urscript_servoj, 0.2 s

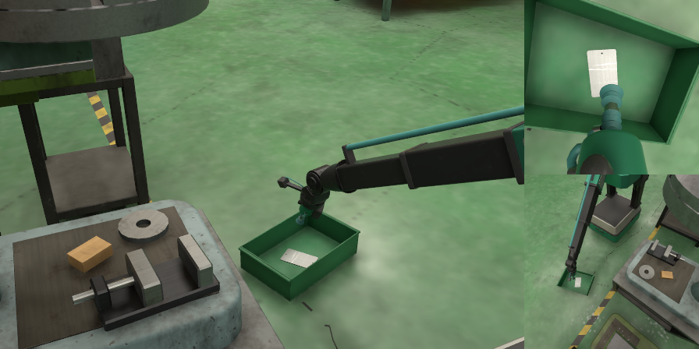R joints -14 59 224 199 0 -35 142, 876 200 147, 39 10 -91, 74 -63 25, 40. Torso joints 292. Camera -225 797 1042, 79 -34 -51, -40 -92 0
servoj([-0.2374, 1.0253, 0.224, 0.199, 0.0045, -0.6079, 2.4707])
rq_move(0)
set_torso([0.292])

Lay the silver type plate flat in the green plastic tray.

servoj([-0.2385, 1.0341, 0.211, 0.187, 0.0036, -0.5730, 2.4724])
